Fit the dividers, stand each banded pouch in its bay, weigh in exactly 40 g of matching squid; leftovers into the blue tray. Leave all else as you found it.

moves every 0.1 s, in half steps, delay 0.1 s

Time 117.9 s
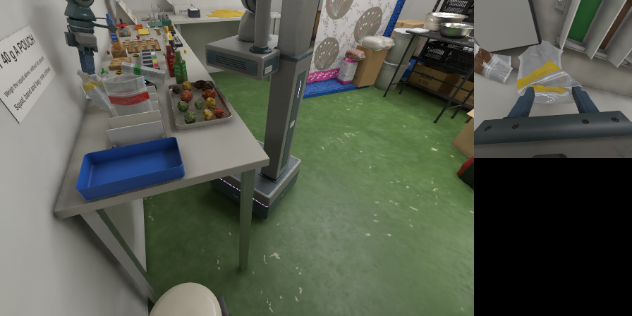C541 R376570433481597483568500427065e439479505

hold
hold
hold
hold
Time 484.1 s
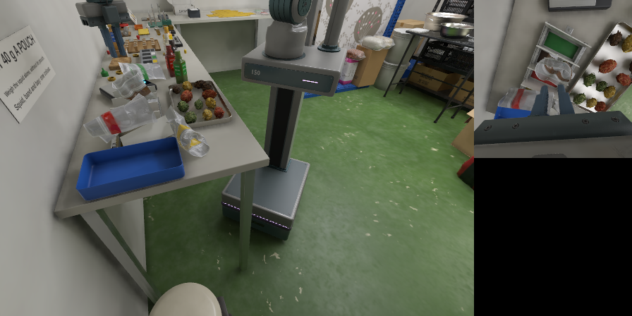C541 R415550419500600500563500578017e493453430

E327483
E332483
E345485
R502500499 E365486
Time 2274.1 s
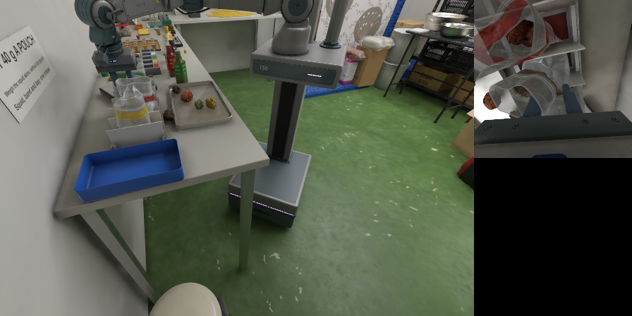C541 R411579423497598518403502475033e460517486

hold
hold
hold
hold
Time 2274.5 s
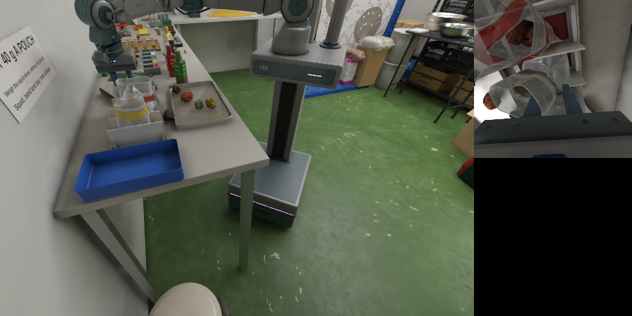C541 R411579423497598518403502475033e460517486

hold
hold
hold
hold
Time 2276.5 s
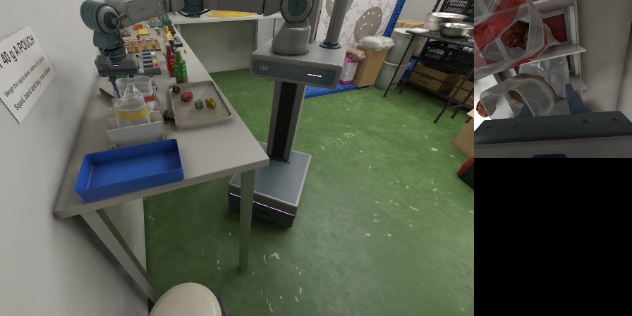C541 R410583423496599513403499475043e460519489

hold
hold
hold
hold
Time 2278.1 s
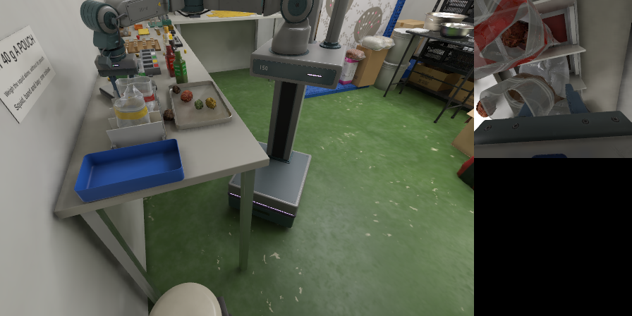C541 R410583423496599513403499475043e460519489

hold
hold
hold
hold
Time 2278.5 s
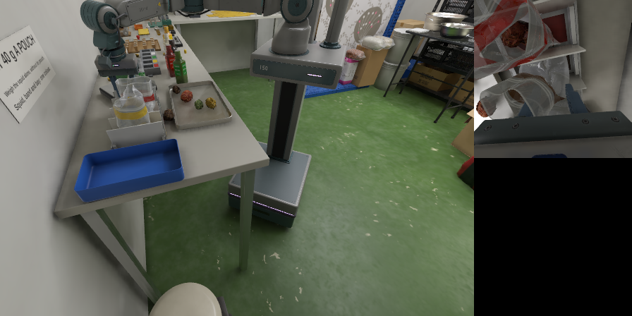C541 R410583423496599513403499475043e460519489

hold
hold
hold
hold
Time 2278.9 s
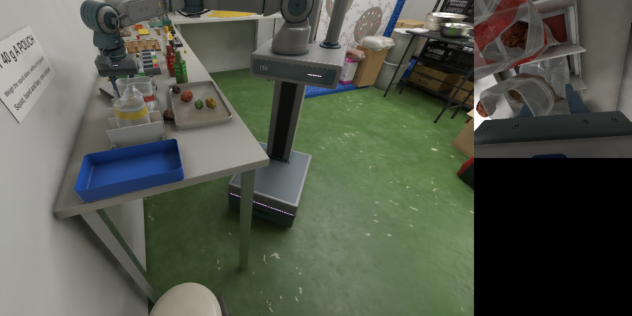C541 R410583423496599513403499475043e460519489

hold
hold
hold
hold
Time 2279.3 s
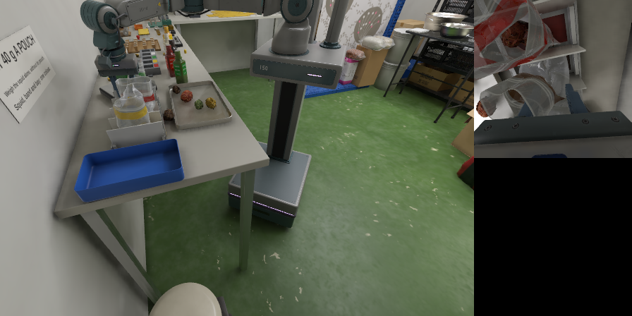C541 R410583423496599513403499475043e460519489

hold
hold
hold
hold
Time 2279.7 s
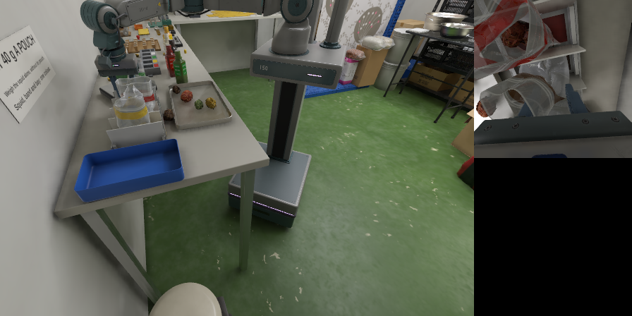C541 R410583423496599513403499475043e460519489

hold
hold
hold
hold
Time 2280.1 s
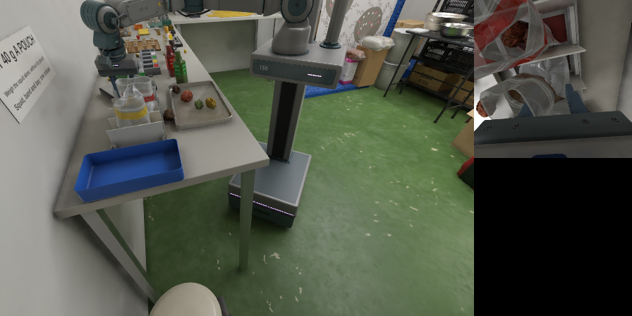C541 R410583423496599513403499475043e460519489

hold
hold
hold
hold
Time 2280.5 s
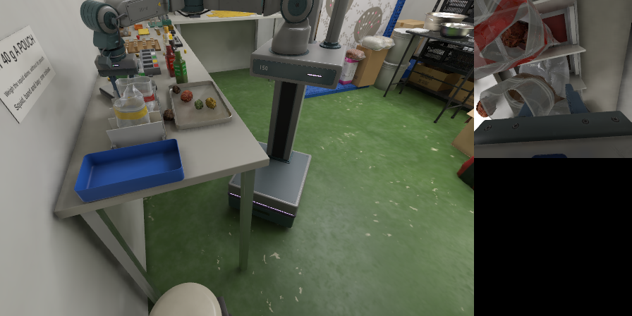C541 R410583423496599513403499475043e460519489

hold
hold
R500506500
R500512500498500501500
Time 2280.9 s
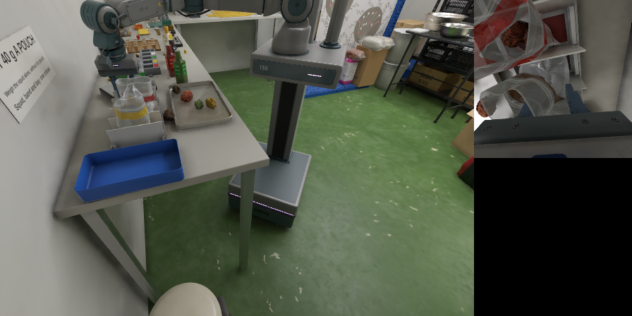C541 R410583423496599513403499475043e460519489

R500514500
R501512502497500499500
R503508501
hold
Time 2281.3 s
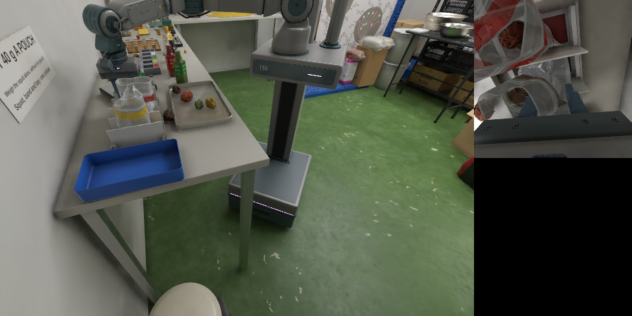C541 R410585423496599512403499475043e460520490

hold
hold
hold
hold
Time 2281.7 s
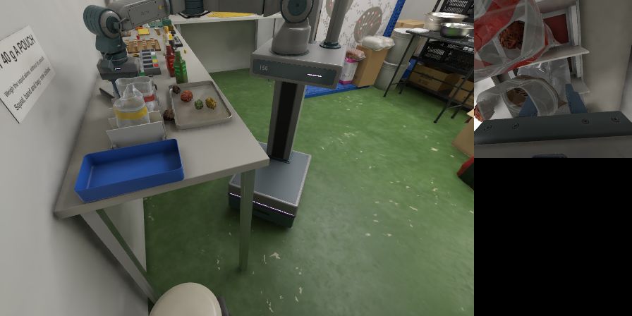C541 R411586423496599512403499475043e460520490

hold
hold
hold
hold
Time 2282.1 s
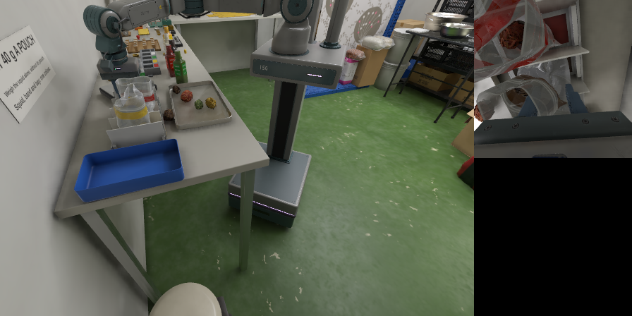C541 R411586423496599512403499475043e460520490

hold
hold
hold
hold
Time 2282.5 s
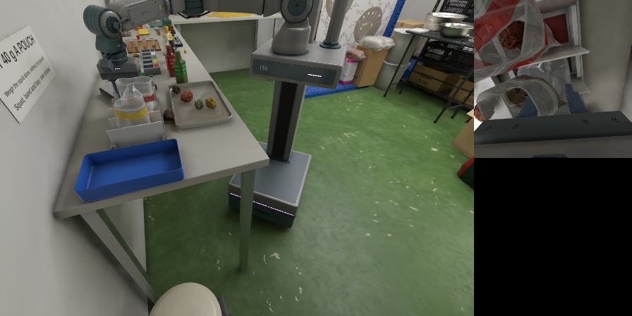C541 R411586423496599512403499475043e460520490

hold
hold
hold
hold
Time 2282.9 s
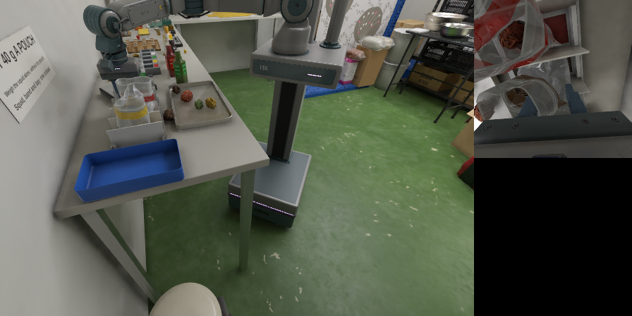C541 R411586423496599512403499475043e460520490

hold
hold
hold
hold
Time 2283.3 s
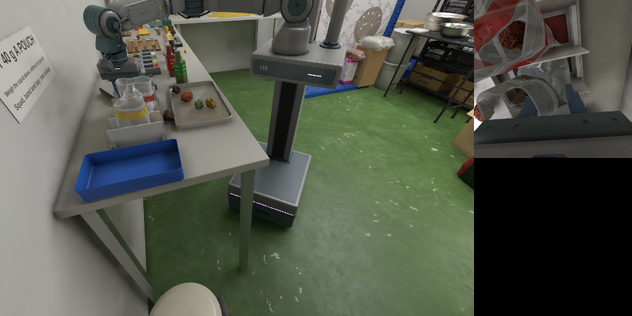C541 R411586423496599512403499475043e460520490

hold
hold
hold
hold
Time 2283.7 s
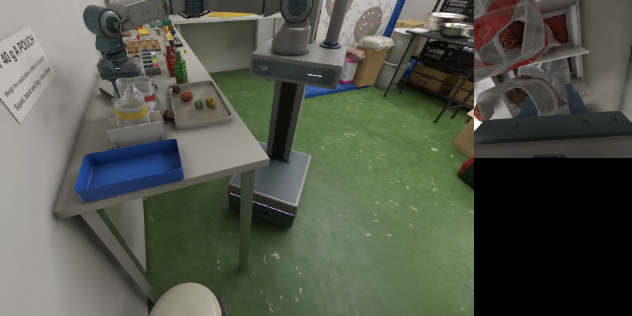C541 R411586423496599512403499475043e460520490

hold
hold
hold
hold
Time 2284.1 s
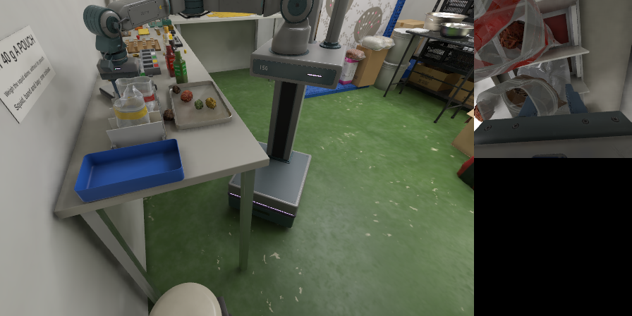C541 R411586423496599512403499475043e460520490

hold
hold
hold
hold
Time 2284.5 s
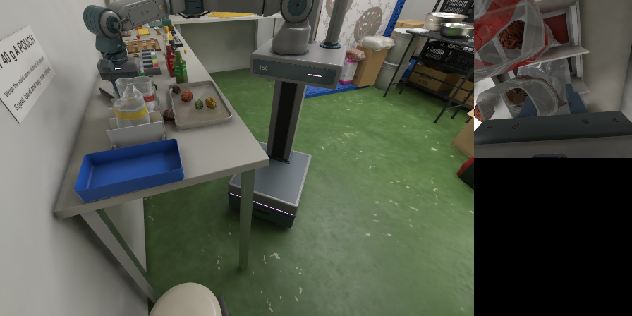C541 R411586423496599512403499475043e460520490

hold
hold
hold
hold
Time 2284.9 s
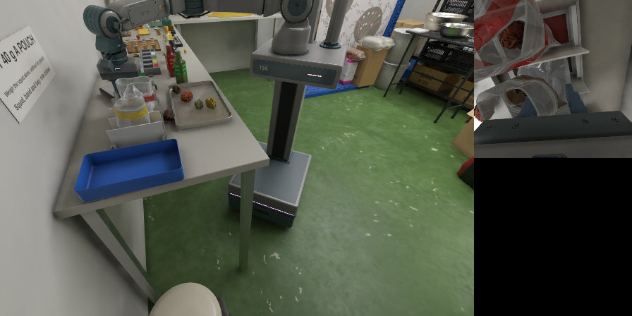C541 R411586423496599512403499475043e460520490

hold
hold
hold
hold
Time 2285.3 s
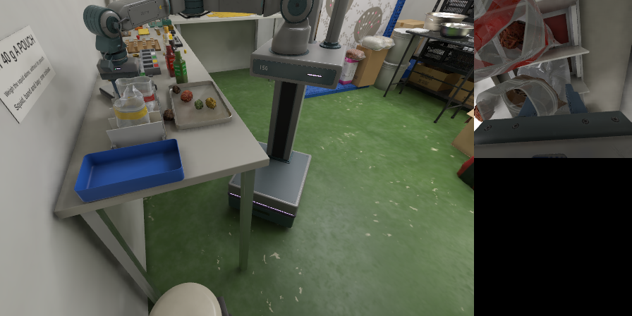C541 R411586423496599512403499475043e460520490

hold
hold
hold
hold
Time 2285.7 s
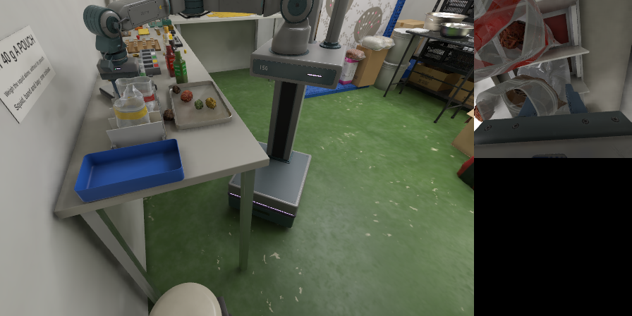C541 R411586423496599512403499475043e460520490

hold
hold
hold
hold
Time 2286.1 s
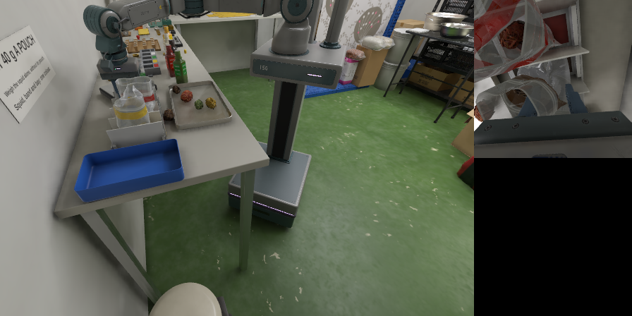C541 R411586423496599512403499475043e460520490

hold
hold
hold
hold
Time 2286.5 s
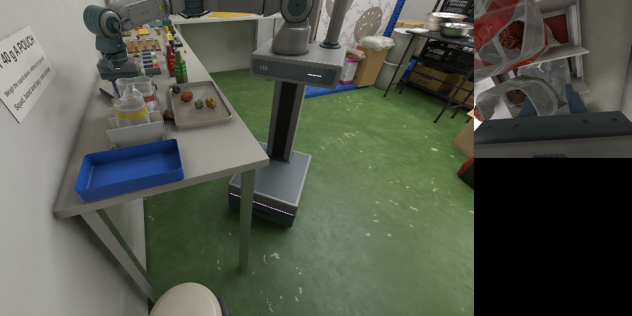C541 R411586423496599512403499475043e460520490

hold
hold
hold
hold
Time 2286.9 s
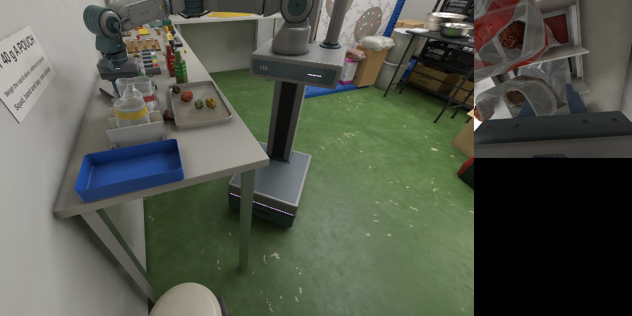C541 R411586423496599512403499475043e460520490

hold
hold
hold
hold
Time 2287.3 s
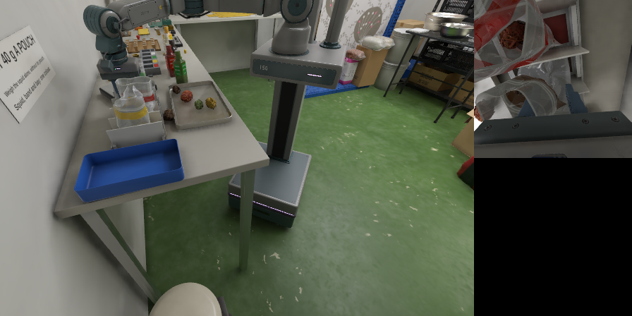C541 R411586423496599512403499475043e460520490

hold
hold
hold
hold
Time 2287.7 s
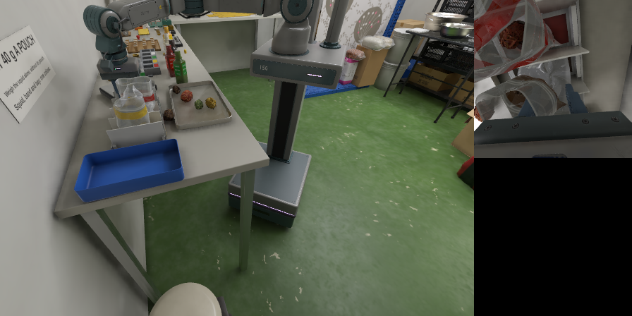C541 R411586423496599512403499475043e460520490

hold
hold
hold
hold
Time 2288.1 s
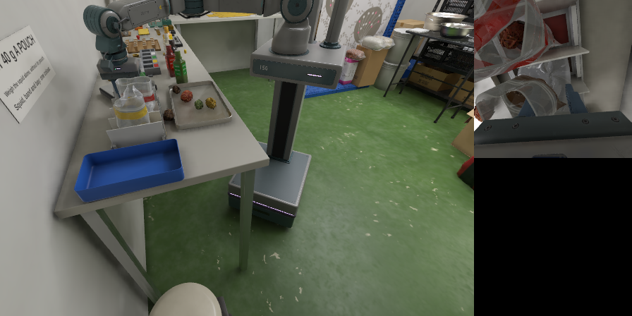C541 R411586423496599512403499475043e460520490

hold
hold
hold
hold
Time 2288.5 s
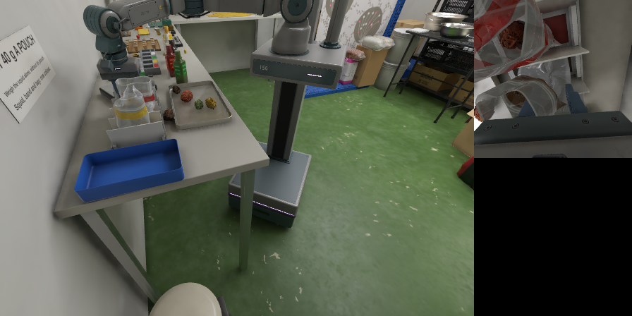C541 R411586423496599512403499475043e460520490

hold
hold
hold
hold
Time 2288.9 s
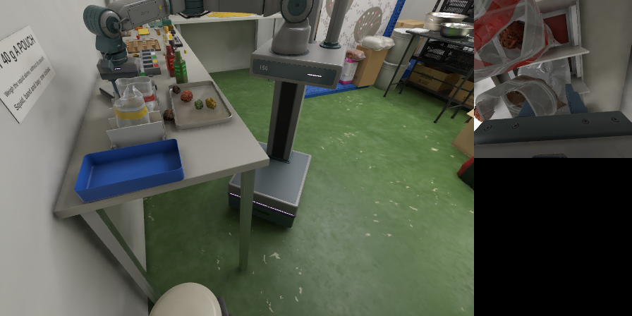C541 R411586423496599512403499475043e460520490

hold
hold
hold
hold
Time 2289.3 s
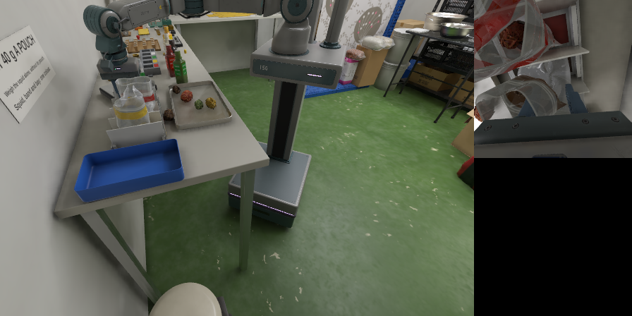C541 R411586423496599512403499475043e460520490

hold
hold
hold
hold
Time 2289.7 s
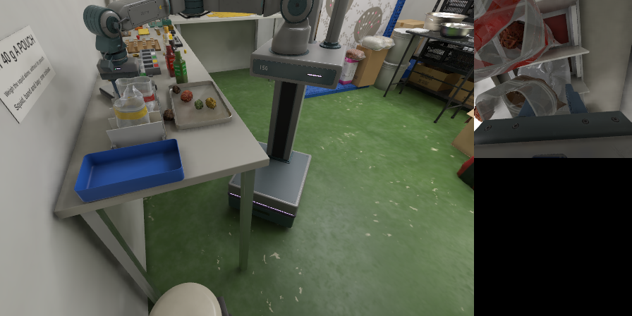C541 R411586423496599512403499475043e460520490

hold
hold
hold
hold
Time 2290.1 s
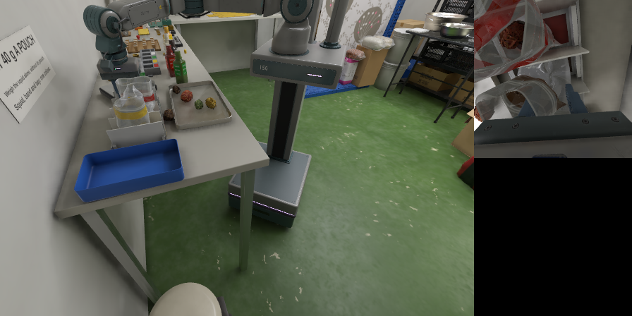C541 R411586423496599512403499475043e460520490

hold
hold
hold
hold
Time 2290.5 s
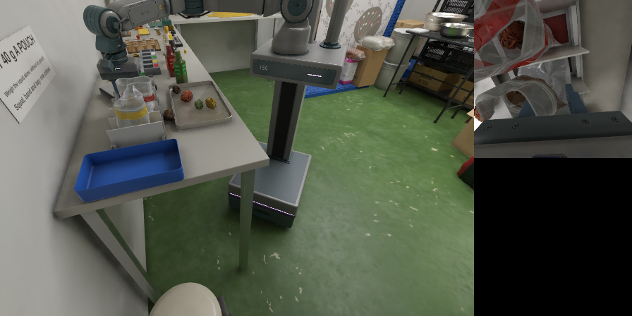C541 R411586423496599512403499475043e460520490

hold
hold
hold
hold
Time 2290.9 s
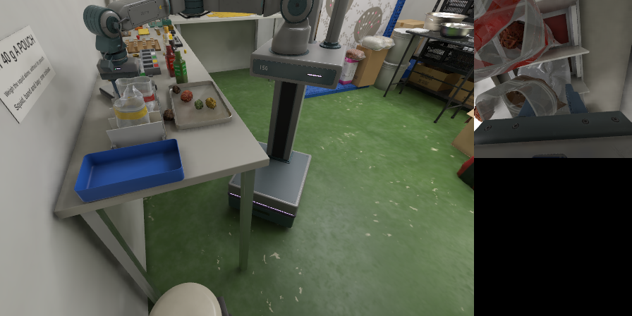C541 R411586423496599512403499475043e460520490

hold
hold
hold
R498488501504500500497
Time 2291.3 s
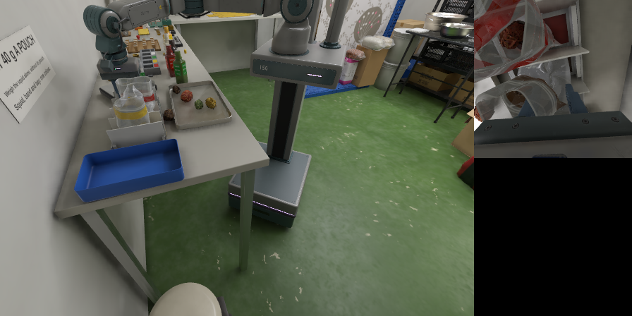C541 R411586423496599512403499475043e460520490

R497476499510500498490
R497470499516504497500
R497474499520506496490
R496478500522506495500
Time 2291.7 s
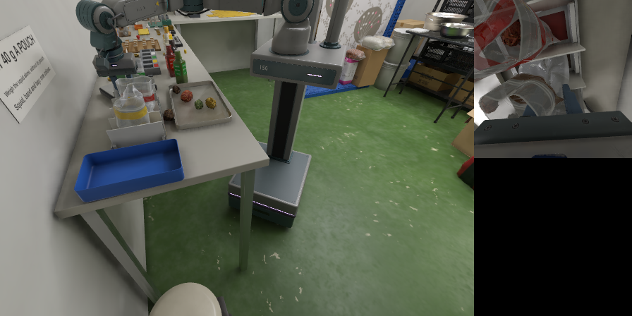C541 R410582423497598518403501476033e460518486

R497486499519506494490
R499490498515506494500
R501494502510504493500
hold
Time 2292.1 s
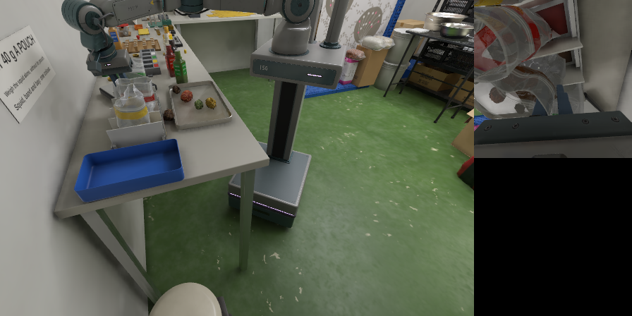C541 R409578422503595531402509481013e461516475

hold
hold
hold
hold
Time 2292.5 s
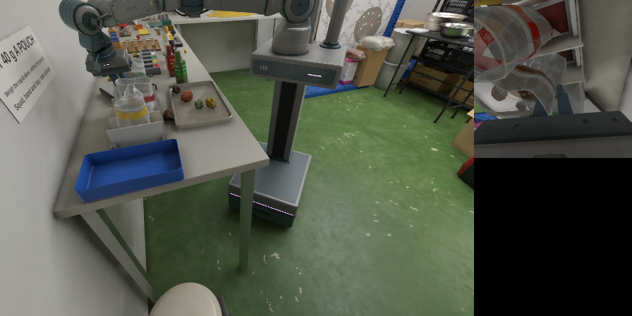C541 R410578423504595532402510482013e462517473

hold
hold
hold
hold
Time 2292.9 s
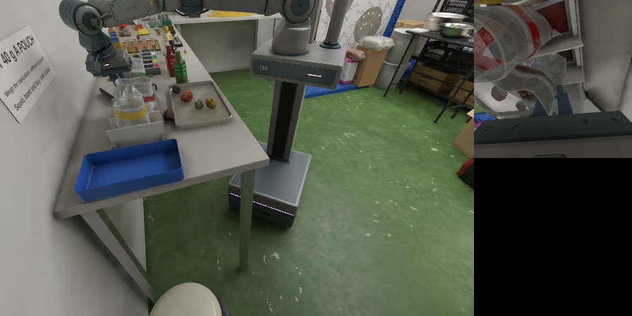C541 R409578423504595532402510482013e462517473

hold
hold
hold
hold
